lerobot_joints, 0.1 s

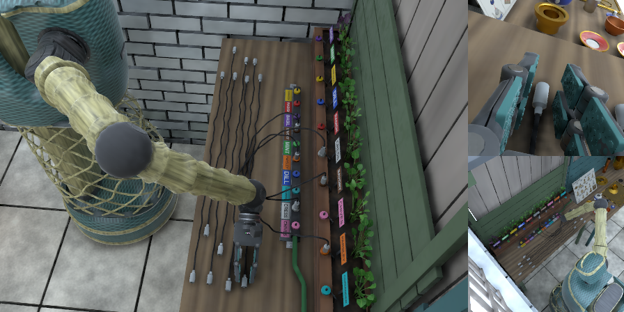R joints 124 48 12 105 58 88 150, 654 -685 35, -3 -90 -43, -100 3 0, 27. Torso joints 598. Base. Camera 649 -1117 1246, -3 57 -82, 100 6 0
{"j1.pos": 123.9, "j2.pos": 47.8, "j3.pos": 11.9, "j4.pos": 104.5, "j5.pos": 58.5, "j6.pos": 87.6, "j7.pos": 149.9, "grip.pos": 24, "t1.pos": 597.7, "forward.pos": 0.0, "left.pos": 0.0, "turn_left.pos": 0.0}

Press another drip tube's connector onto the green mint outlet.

{"j1.pos": 123.8, "j2.pos": 47.8, "j3.pos": 11.9, "j4.pos": 104.5, "j5.pos": 58.4, "j6.pos": 87.4, "j7.pos": 150.0, "grip.pos": 24, "t1.pos": 597.7, "forward.pos": -0.1, "left.pos": 0.0, "turn_left.pos": 0.0}
